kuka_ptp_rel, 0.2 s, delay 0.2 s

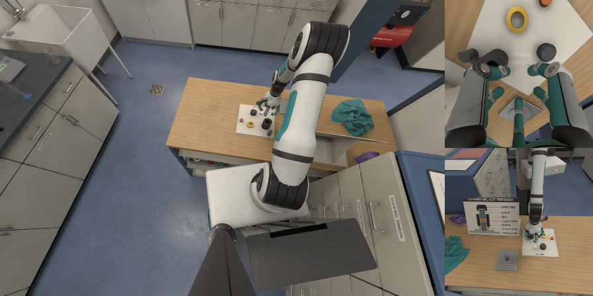R joints 21 50 97 0 32 14, 577 -198 105, 1 0 -100, 81 -58 1, 59, tips 0 -38 147, 36 -12 147, 22 30 147, -22 30 147, -36 -12 147. Torso joints 862. Base. Camera 2 177 934, 40 -6 -92, -15 -99 0

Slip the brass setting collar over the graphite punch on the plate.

PTP_REL {A1 -3.70, A2 -0.08, A3 3.55, A4 -0.68, A5 -3.16, A6 4.33}
